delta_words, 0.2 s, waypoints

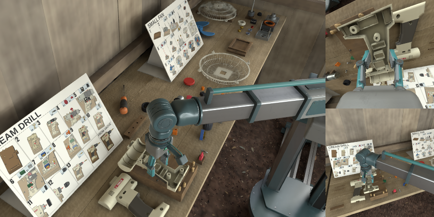R 24 810 613, -1 100 0, -69 -1 -72, 47. Base. Camera 920, 3 67 74, 100 -5 0

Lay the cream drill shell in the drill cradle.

R right 22 down 5 away 42 tipaway 0 close 10 B500500500
